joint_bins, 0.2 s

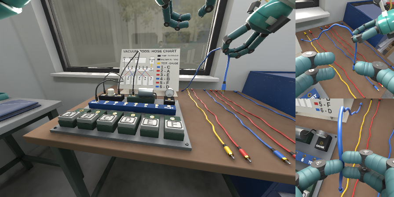R joints 84 82 -65 98 -89 53 -60, 595 -290 257, 57 28 -77, 20 -96 -19, 0, tips 0 -11 129, 12 5 131, -12 4 131. L joints 80 30 -41 101 -122 60 -56, 530 -128 344, 48 -75 -45, -77 -61 18, 25, tips 0 22 129, 12 -21 131, -12 -20 130. Torso joints 480. Base. Head 0 23. Camera 201 0 251, 92 0 -39, 0 -100 0

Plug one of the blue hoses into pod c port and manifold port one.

120 138 132 137 119 106 114 0 128 128 128 128 128 128 128 128 128 135 105 120 110 111 123 142 51 128 128 128 128 128 128 128 128 128 128 128 128 128 128 128
